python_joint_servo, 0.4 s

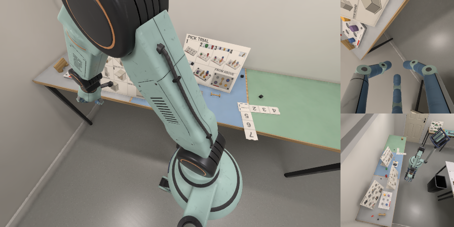R joints 4 16 114 4 10 -131, 551 -40 198, 52 -3 -85, -46 83 -32, 31, tips 0 -23 146, 21 12 146, -20 11 146. Torso joints 274. Base. Head -63 57. Camera 4 148 708, 25 -48 -84, -89 -46 0
arm.servo_j([0.073, 0.279, 1.990, 0.069, 0.180, -2.287])
arm.gripper.move(0.031)
arm.move_thumb(0.000, -0.023, 0.146)
arm.move_index(0.021, 0.012, 0.146)
arm.move_middle(-0.020, 0.011, 0.146)
torso.move(0.274)
base.move(0.000, 0.000, 0.000)
head.move(-1.098, 1.000)

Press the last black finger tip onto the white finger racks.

arm.servo_j([0.240, 0.162, 2.180, 0.201, 0.189, -2.400])
arm.move_middle(-0.019, 0.011, 0.146)
head.move(-1.096, 1.000)
